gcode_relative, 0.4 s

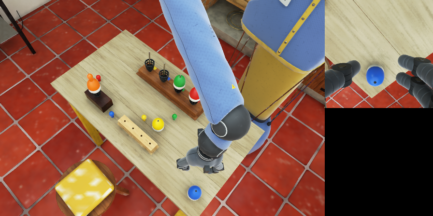R 731 205 139, -2 0 -100, -83 56 1, 57, tips 0 -40 177, 15 39 179, -15 39 178. Base. Camera 981 293 992, -30 -36 -88, -80 60 2

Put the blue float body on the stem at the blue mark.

G91 G1 X36.9 Y46.9 Z-32.9 A0.0 B0.0 C0.0 S57.4
